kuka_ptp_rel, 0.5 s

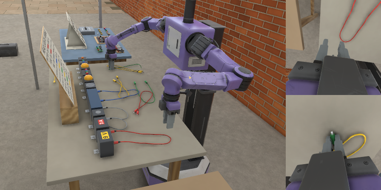R joints 42 80 117 102 -77 -86 30, 437 -433 816, 0 0 -100, 29 -96 0, 11. L joints 127 109 58 108 -60 -119 43, 358 549 948, 0 0 -100, 2 -100 0, 30. Torso joints 763. Base. Camera 744 1380 1569, -27 -84 -47, -96 28 5

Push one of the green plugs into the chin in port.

R: PTP_REL {A1 8.61, A2 -2.59, A3 1.59, A4 -1.79, A5 7.42, A6 -12.71, A7 8.63}
R: GRIP(0.0)
L: PTP_REL {A1 0.01, A2 -0.23, A3 -0.14, A4 -0.16, A5 0.00, A6 0.14, A7 -0.01}
